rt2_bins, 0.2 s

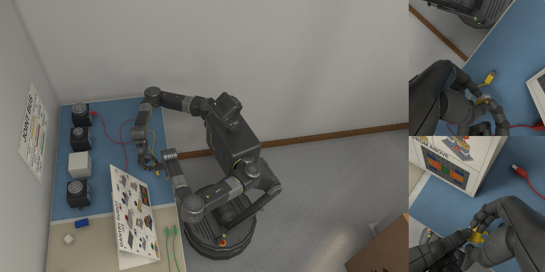R 386 -123 112, -59 39 -70, 75 -5 -66, 25, tips 15 26 124, 23 68 125, 6 66 125, -10 40 66, -22 40 60. L 376 -105 116, 57 -54 -62, 71 -5 70, 1, tips 17 -36 124, 17 -59 125, 6 -45 62, -10 -43 56, -22 -41 51. Base. Camera 606 848 1652, -28 -54 -79, -90 43 3

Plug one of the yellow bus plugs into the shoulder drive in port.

0 129 128 128 134 133 131 202 128 130 128 128 126 128 128 125 128 128 128 128 128 128 128 128 128 128 128 128 128 255 128 128 128 128 128 128 128 128 128 128 128 128 128 128 128 128 128 128
